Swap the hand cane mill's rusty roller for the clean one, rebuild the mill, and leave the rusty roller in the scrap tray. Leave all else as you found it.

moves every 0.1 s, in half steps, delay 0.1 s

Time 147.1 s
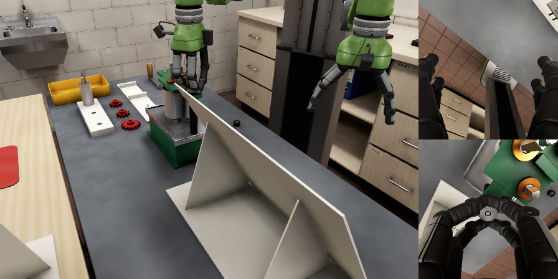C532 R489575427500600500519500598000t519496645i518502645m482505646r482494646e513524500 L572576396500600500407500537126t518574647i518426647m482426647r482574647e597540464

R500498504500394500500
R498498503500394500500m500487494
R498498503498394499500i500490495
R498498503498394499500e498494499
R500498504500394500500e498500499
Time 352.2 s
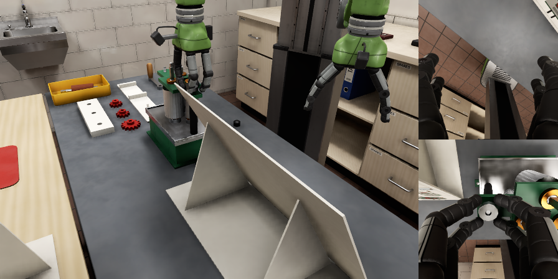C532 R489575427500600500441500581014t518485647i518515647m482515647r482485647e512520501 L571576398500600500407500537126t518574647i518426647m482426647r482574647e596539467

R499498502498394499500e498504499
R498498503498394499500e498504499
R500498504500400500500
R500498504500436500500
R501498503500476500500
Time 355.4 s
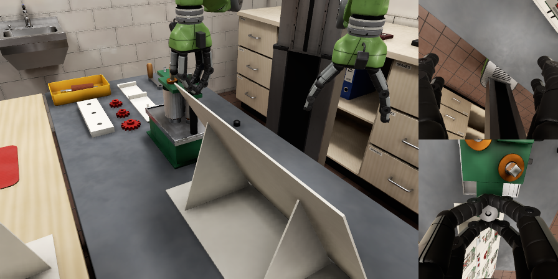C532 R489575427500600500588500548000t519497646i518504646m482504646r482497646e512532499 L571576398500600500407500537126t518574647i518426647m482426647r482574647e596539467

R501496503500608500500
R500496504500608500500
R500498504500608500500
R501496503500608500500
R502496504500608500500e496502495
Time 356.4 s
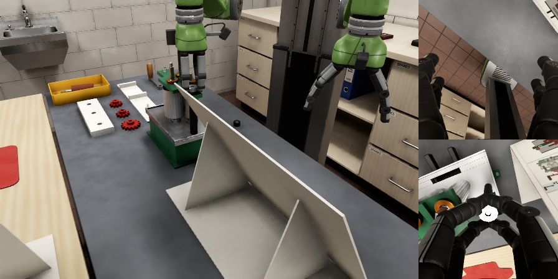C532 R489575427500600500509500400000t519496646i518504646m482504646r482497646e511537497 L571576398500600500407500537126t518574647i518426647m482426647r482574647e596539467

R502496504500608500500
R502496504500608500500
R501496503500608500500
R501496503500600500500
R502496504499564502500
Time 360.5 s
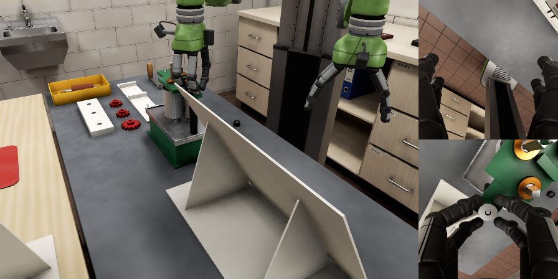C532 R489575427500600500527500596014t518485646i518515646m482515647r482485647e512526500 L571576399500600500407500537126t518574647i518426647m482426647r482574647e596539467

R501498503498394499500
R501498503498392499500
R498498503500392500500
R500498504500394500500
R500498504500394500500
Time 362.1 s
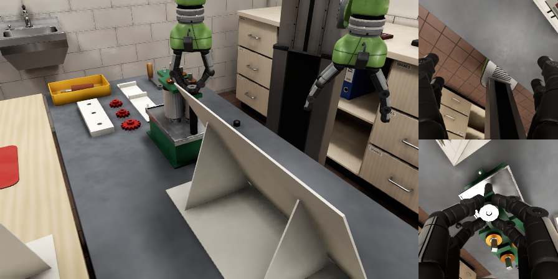C532 R489575427500600500400500499007t518489646i518512646m482511647r482489647e512518501 L571576398500600500407500537126t518574647i518426647m482426647r482574647e596539467

Rt500504501i500499500m500499500r500505500
R501498503498522499500t500501499i500497498m500496498r500503498
R501500503498564499500t500505497i500491496m500491495r500508496
R498500503500596500500t500508495i500486493m500484492r500512493
R498498503500606500500t500508496i500487494r500512494
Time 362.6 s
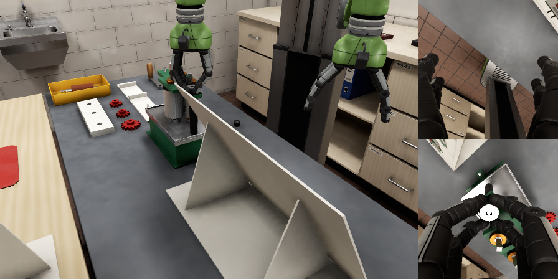C532 R489575427500600500402500520001t518492646i518509646m482508646r482494646e512519501 L571576399500600500407500537126t518574647i518426647m482426647r482574647e596539467

R501496503500606500500t500507497i500489495
R501496503500608500500
R501494503500608500500
R501494503499608502500
R501496503499606502500
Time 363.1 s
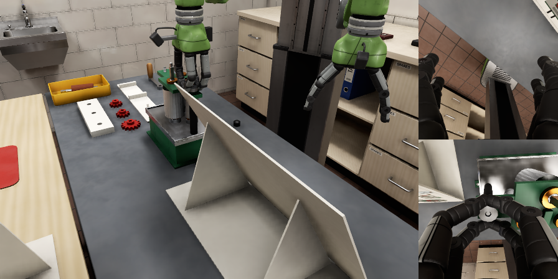C532 R489575427500600500461500592000t519495645i518503644m482504644r482497644e512524500 L571576398500600500407500537126t518574647i518426647m482426647r482574647e596539467

R501496503500606500500
R501494503500608500500
R501494503500608500500
R501496503500606500500
R501494503500606500500
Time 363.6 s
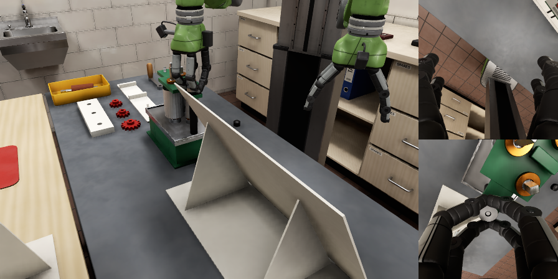C532 R489576427500600500555500583000t519495645i518503644m482504644r482497644e512529499 L571576398500600500407500537126t518574647i518426647m482426647r482574647e596539467

R501494503500608500500
R501496503500608500500
R501496503500606500500
R500494504500606500500
R500494504500608500500
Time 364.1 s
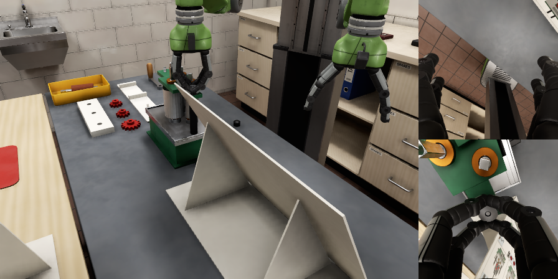C532 R489576427500600500600500501000t519495645i518503644m482504644r482497644e511533498 L571576398500600500407500537126t518574647i518426647m482426647r482574647e596539467

R501496503500608500500
R500494504500606500500
R501494505500606500500
R502494504500608500500
R502494504500608500500e498504496
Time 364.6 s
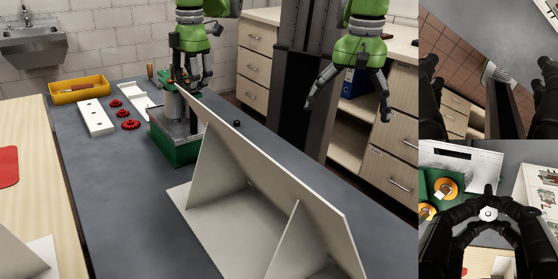C532 R489576427500600500556500417000t519495645i518503644m482504644r482497644e511537497 L571576398500600500407500537126t518574647i518426647m482426647r482574647e596539467

R501494505500606500500e497498498
R501494505500606500500e497496498
R502494504500608500500
R502494504500608500500e498502496
R502494504499606502500
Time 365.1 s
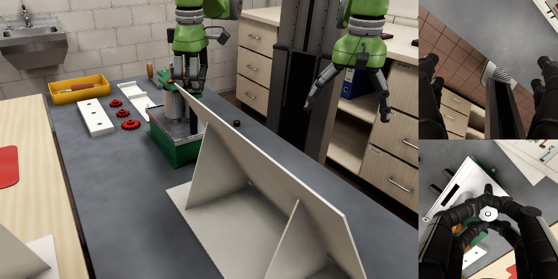C532 R489576427500600501462501407000t519495645i518503644m482504645r482497644e511538497 L571576398500600500407500537126t518574647i518426647m482426647r482574647e596539467

R502494504499606502500
R502494504498584499500
R502494504498542499500
hold
hold
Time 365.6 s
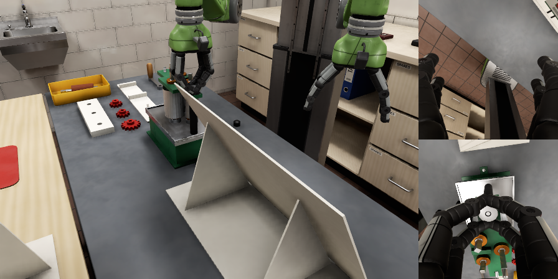C532 R489576427500600500408500460000t519495645i518503644m482504645r482497644e511540497 L571576398500600500407500537126t518574647i518426647m482426647r482574647e596539467

R502494504500500500500r500509496
Rt499502499i500497498m500494498r500504498
Rt499495501i500505501m500504501r500495501
Rt500490502i500511502m500510502r500489502
Rt500490502i500512502m500510501r500488502
Rt500493501i500511502m500510501r500488502
Ri500505501m500505501r500494501
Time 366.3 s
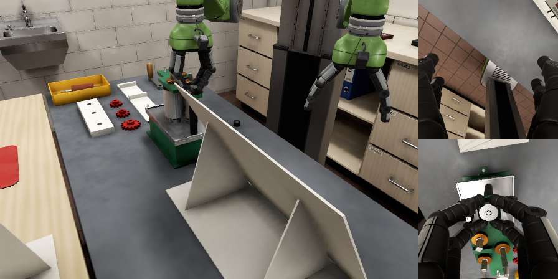C532 R489575427500600500408500460008t519487646i518511646m482512646r482489646e511539496 L571576399500600500407500537126t518574647i518426647m482426647r482574647e596539467

Rt499500500i500501500m500501500r500499500
R498500503500492500500t500501500i500499500
R500498504500456500500
R500498504500416500500
R500498504500396500500
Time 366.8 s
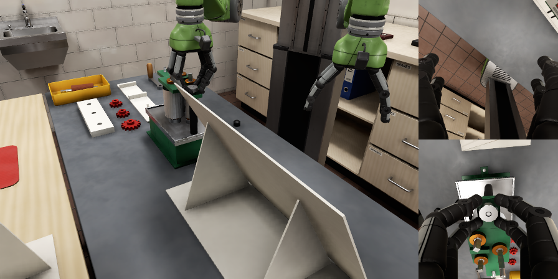C532 R489575427500600500414500449014t518485647i518516647m482516646r482484647e511539496 L571576398500600500407500537126t518574647i518426647m482426647r482574647e596539467

R500498504500394500500
R500498504500394500500
R500498504500392500500
R500498504500392500500
R500498504500392500500
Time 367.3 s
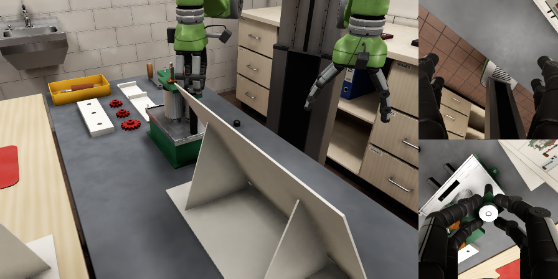C532 R489575427500600500493500400014t518485647i518515647m482516646r482484647e511537497 L571576398500600500407500537126t518574647i518426647m482426647r482574647e596539467

R501498503500394500500
R501498503500394500500
R501498503500392500500
R498498503500392500500
R500498504500392500500
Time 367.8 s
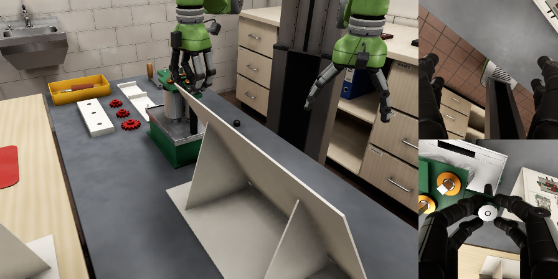C532 R489575427500600500580500439014t518485647i518515647m482516646r482484647e511533498 L571576399500600500407500537126t518574647i518426647m482426647r482574647e596539467

R500498504500394500500
R501498503500394500500
R501498503500392500500
R501498503500392500500
R501498503500394500500
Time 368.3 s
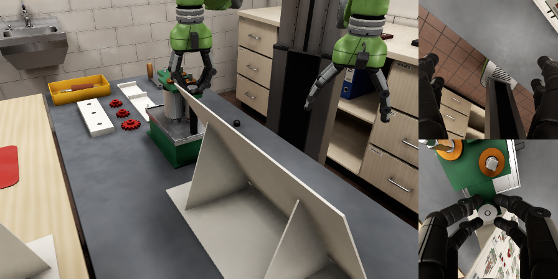C532 R489575427500600500594500533014t518485647i518515647m482515646r482484647e512530499 L571576399500600500407500537126t518574647i518426647m482426647r482574647e596539467

R500498504500394500500
R500498504498392499500
R500498504498392499500
R499498502500392500500
R499498502500392500500
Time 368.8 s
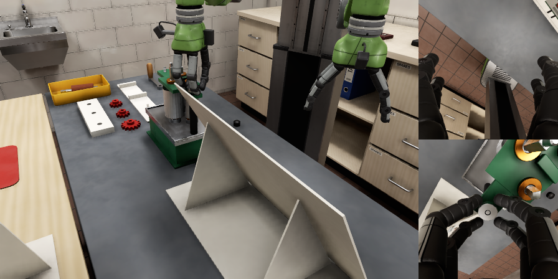C532 R489575427500600500525500597014t518485647i518515647m482515646r482484647e512526500 L571576398500600500407500537126t518574647i518426647m482426647r482574647e596539467

R501498503500394500500
R500498504500394500500
R500498504498392499500
R500498504498392499500
R500498504500394500500
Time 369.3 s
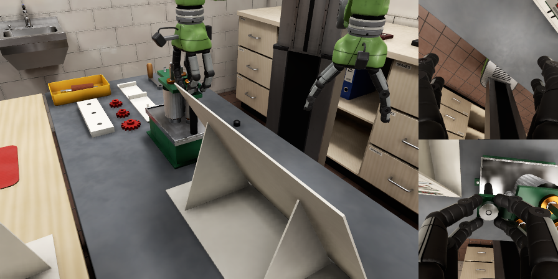C532 R489575427500600500433500574014t518485647i518515647m482515646r482484647e512521501 L571576398500600500407500537126t518574647i518426647m482426647r482574647e596539467

R501498503500394500500e499494497
R501498503498400499500
R501500503500436500500e498502499
R500498504500476500500
hold
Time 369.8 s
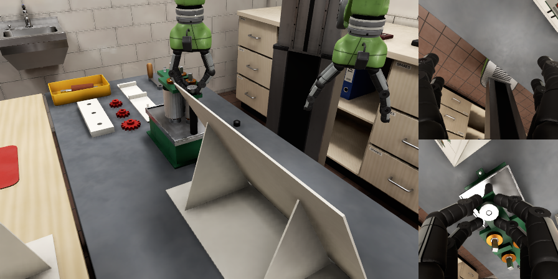C532 R489575427500600500400500498014t518485647i518515647m482515646r482484647e512519501 L571576398500600500407500537126t518574647i518426647m482426647r482574647e596539467

hold
Rt500503500i500497500m500498500r500503500
Rt500505500i500495500m500495500r500505500
Rt500505500i500495500r500505500
Rt500505500i500495500m500495500r500505500
Rt500505500i500495500m500495500r500505500
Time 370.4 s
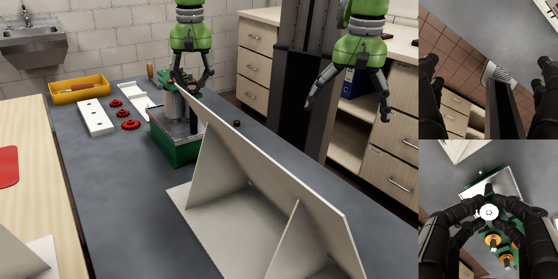C532 R489575427500600500400500497006t518489647i518512647m482512647r482488647e512519501 L571576399500600500407500537126t518574647i518426647m482426647r482574647e596539467

Rt500500499i500499500m500495500r500505500
R501498503500506500500t500501499i500498499m500499499
R501500503500544500500t500505498i500493497m500494497r500506497
R501500503500584500500t500509497i500488495m500490495r500509495
R500498504499604502500i500488495m500489495r500509495
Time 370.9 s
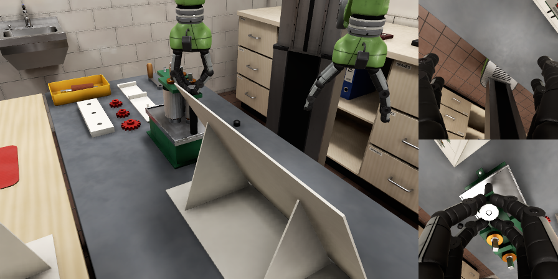C532 R489575427500600500400500509002t519492646i518509647m482509646r482493647e512520501 L571576399500600500407500537126t518574647i518426647m482426647r482574647e596539467

R500498504499608502500t500507497i500489495m500489495r500509495
R500498504500608500500t500508497i500488495m500488495r500510495
R501496503500608500500t499507497i500490495r500510496
R501496503500608500500i500490495m500490496
R501496503500608500500t499507497i500490495
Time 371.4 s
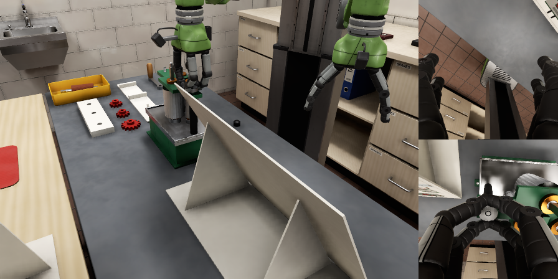C532 R489575427500600500451500587000t519496645i518503645m482505645r482497645e512525500 L571576398500600500407500537126t518574647i518426647m482426647r482574647e596539467

R501496503500608500500m500489495r500510495
R502496504499608502500
R501496505499608502500
R502496504500608500500
R501496503500608500500
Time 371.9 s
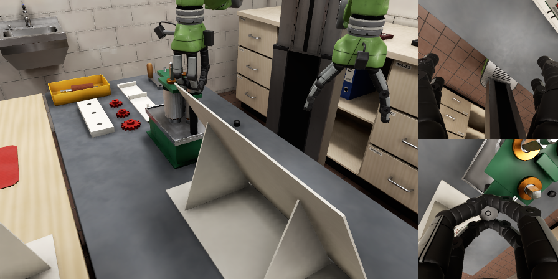C532 R489575427500600500555500584000t519496646i518503645m482504645r482497645e512531499 L571576398500600500407500537126t518574647i518426647m482426647r482574647e596539467

R501496503500608500500
R501496503500608500500
R501496503500608500500
R501496503500608500500
R502496504500608500500
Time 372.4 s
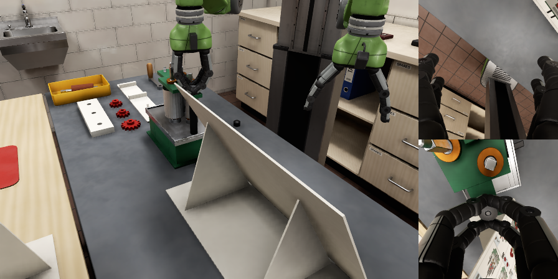C532 R489575427500600500600500510000t519496646i518503645m482504645r482497645e511534498 L571576399500600500407500537126t518574647i518426647m482426647r482574647e596539467

R501496503500608500500
R501496503500606500500t499508496i500489495
R500496504500608500500
R502496504500608500500e498498499
R502496504500608500500m500489495r500511495
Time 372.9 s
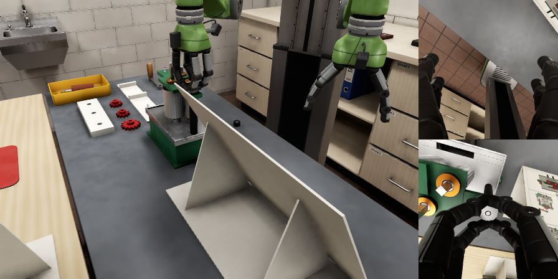C532 R489575427500600500563500422000t519496646i518503645m482504645r482497645e511538497 L571576398500600500407500537126t518574647i518426647m482426647r482574647e596539467

R501496505498608499500e497500498
R501496505498608499500e497500498
R502496504500608500500
R501496503500608500500
R502496504500608500500
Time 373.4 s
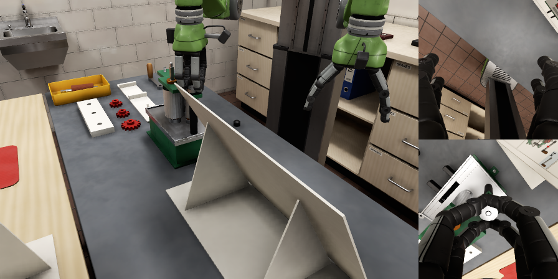C532 R489575427500600500470500405000t519496646i518503645m482505645r482498645e511538497 L571576398500600500407500537126t518574647i518426647m482426647r482574647e596539467

R502496504500608500500
R501496503500600500500
R501496503499564502500
R502496504499524502500
R501496503500504500500t499507497i500491496m500490496r500508496
